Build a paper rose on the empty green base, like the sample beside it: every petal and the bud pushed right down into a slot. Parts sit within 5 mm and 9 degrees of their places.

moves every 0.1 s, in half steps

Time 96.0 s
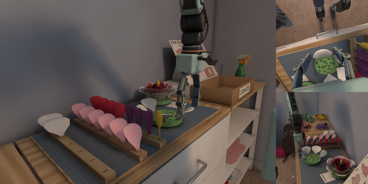C514 R543551401498600504431501428089e523416346

R460426491500464500500
R429442492499448497500
R407470493499436497500
R394488494498428499500
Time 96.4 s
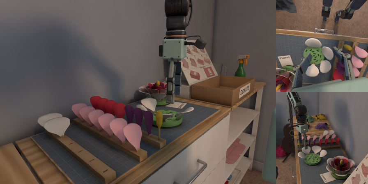C514 R527541399498600503466502406089e523411334

R398494492498426499500
R404498490498422499500
R408500491500422500500
R410502492499422502500
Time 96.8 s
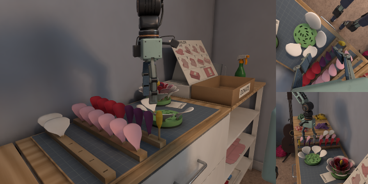C514 R506540397499600501524502403089e520412332

R412500493500422500500
R414500492500422500500
R414500492500422500500
R416500494500422500500
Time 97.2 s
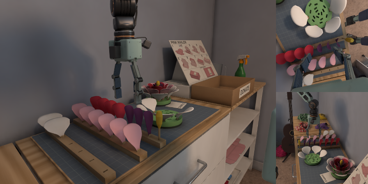C514 R487540395499600501574501433089e517415333

R414500492500420500500
R413500491500420500500
R412502493500422500500
R412500493502424501500e475530510
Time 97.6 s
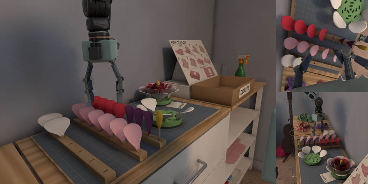C514 R471540394500600500598500479089e513420335

R406500491501422503500e473532509
R404502490501424503500
R403502492502426501500
R397506491502428501500
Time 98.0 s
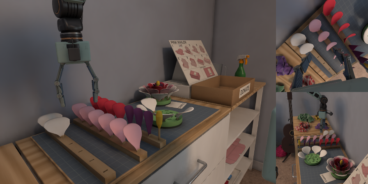C514 R447540392500600501591500542089e506428338

R394512491501434503500
R409522494499450502500
R429530495501464503500
R460530496501482503500
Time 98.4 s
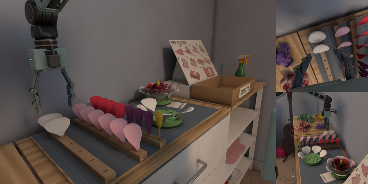C514 R430546390499600501571500571089e499443342

R485522497
R497512501
R500502500502500501500
R500500500
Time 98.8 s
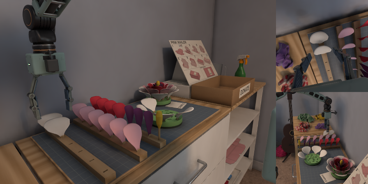C514 R429548390499600502570500571089e498446343

hold
hold
R502520501500500500509
R502540501
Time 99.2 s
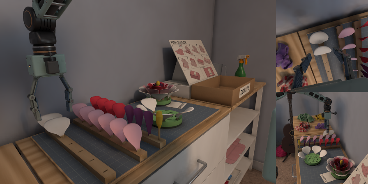C514 R429549390499600502570500571090e497447343

R502550501
R499540502
R499522502
R500508500
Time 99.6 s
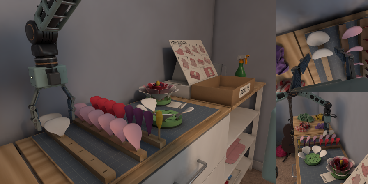C514 R429558390499600502570500571098e496452344

hold
hold
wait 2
R500500500500500500475
hold
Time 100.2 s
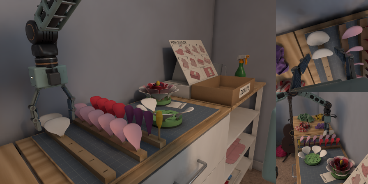C514 R429558390499600502570500571098e496451344

hold
hold
hold
hold
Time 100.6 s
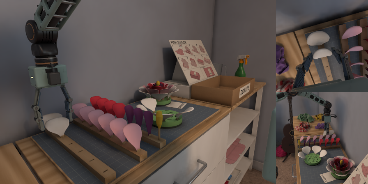C514 R429557390499600502570500571079e496451344

R500500500500500500492
R500498500
R500496500500500500496
hold
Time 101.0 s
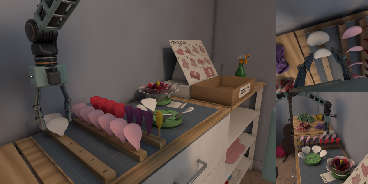C514 R429557390499600502570500572073e496451344

hold
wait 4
R500498500
hold
hold
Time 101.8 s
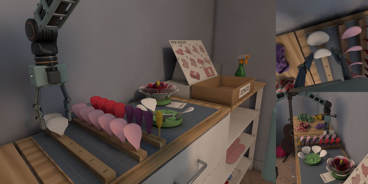C514 R429556390499600502570500572072e496451344

hold
R500480500
R502456501500502500500
R508424503500510500500
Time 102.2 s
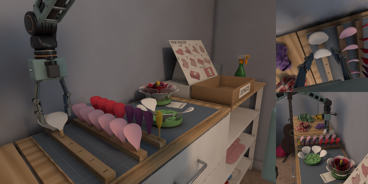C514 R429550390498600502571500570072e497448343

R520404506500518500500
R546400513500528500500
R572412520500538500500
R594442527500546500500
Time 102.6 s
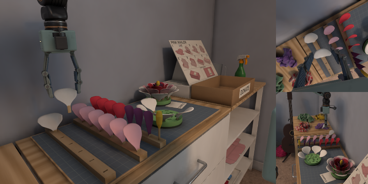C514 R441530394498600503586500552072e505432340

R606466531500550500500
R611484534501552498500
R613494535499556497500e534460491
R610500533499558497500
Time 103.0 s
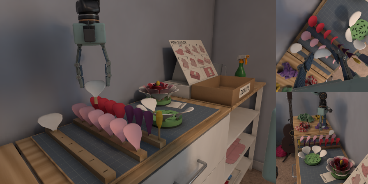C514 R465527401499600503599501513072e515419338

R608500532501560498500
R610500533501560498500
R610500533501560498500
R606500531501560498500
